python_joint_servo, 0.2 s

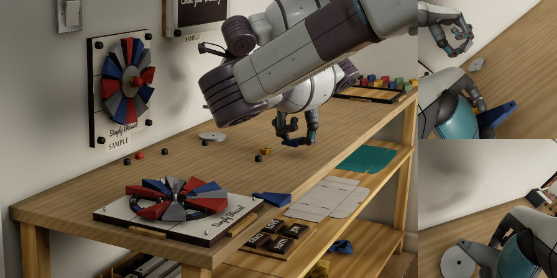R joints 98 34 -98 81 47 -80 103, 857 -213 95, -1 3 -100, 69 -72 -3, 19, tips 25 31 134, 25 84 136, 9 56 78. L joints 76 7 -89 98 17 -94 92, 613 -212 38, 6 2 -100, -100 -8 -6, 18, tips 25 -31 134, 25 -83 136, 9 -55 79. Torso joints 510. Base. Camera -402 1255 531, 65 -72 -27, -74 -67 2
right.servo_j([1.711, 0.586, -1.708, 1.413, 0.823, -1.401, 1.802])
right.gripper.move(0.019)
right.move_thumb(0.025, 0.031, 0.134)
right.move_index(0.025, 0.084, 0.136)
right.move_middle(0.009, 0.056, 0.078)
left.servo_j([1.326, 0.130, -1.546, 1.708, 0.300, -1.646, 1.604])
left.gripper.move(0.018)
left.move_thumb(0.025, -0.031, 0.134)
left.move_index(0.025, -0.083, 0.136)
left.move_middle(0.009, -0.055, 0.079)
torso.move(0.510)
base.move(0.000, 0.000, 0.000)

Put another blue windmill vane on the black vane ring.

right.servo_j([1.713, 0.585, -1.708, 1.414, 0.822, -1.403, 1.803])
right.gripper.move(0.004)
right.move_thumb(0.027, 0.048, 0.127)
right.move_index(0.029, 0.067, 0.129)
left.servo_j([1.359, 0.223, -1.521, 1.844, 0.352, -1.683, 1.571])
left.gripper.move(0.003)
left.move_thumb(0.026, -0.049, 0.127)
left.move_index(0.029, -0.066, 0.127)
left.move_middle(0.009, -0.056, 0.078)
